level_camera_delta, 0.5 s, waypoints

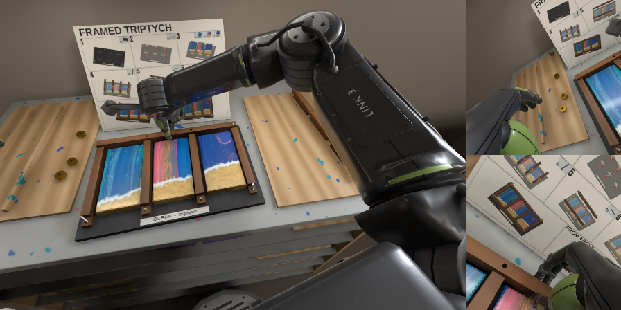R -190 452 468, -2 100 1, -19 -1 98, 15, tips 15 31 124, 23 61 125, 6 62 125, -10 43 56, -22 42 51. L -405 285 208, 0 100 1, 37 1 -93, 96, tips 15 15 122, 21 -108 123, 4 -109 124, -12 -110 120, -28 -107 100. Base. Head -23 50. Camera 497, 0 77 64, 100 0 0

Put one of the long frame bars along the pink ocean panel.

R500500500500500500513t500494500i500507500m500507500r500500504l501497503 L500500500500500500500t501499500m500500500l500499499 B500500500 E501500
